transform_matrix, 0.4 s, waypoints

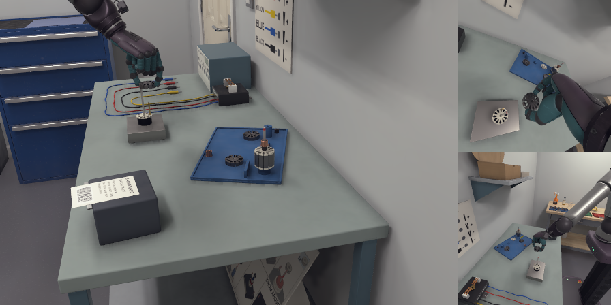R 528 161 162, 4 4 -100, 81 -58 1, 25, tips 15 20 124, 15 74 125, 6 45 63, -10 42 56, -22 42 51. Base. Camera 386 -955 469, 27 86 -42, 95 -32 -4
matrix: 0.580 0.814 0.037 0.528 0.813 -0.581 0.040 0.161 0.055 0.007 -0.998 0.162; gripper: 0.025; thumb: 0.015 0.020 0.124; index: 0.015 0.074 0.125; middle: 0.006 0.045 0.063; ring: -0.010 0.042 0.056; little: -0.022 0.042 0.051
base: 0.000 0.000 0.000

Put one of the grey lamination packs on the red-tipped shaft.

matrix: 0.583 0.812 0.033 0.495 0.811 -0.584 0.040 0.187 0.052 0.004 -0.999 0.164; gripper: 0.010; thumb: 0.015 0.030 0.122; index: 0.016 0.063 0.124; middle: 0.006 0.044 0.063; ring: -0.009 0.041 0.057; little: -0.021 0.041 0.051
base: 0.000 -0.001 0.000
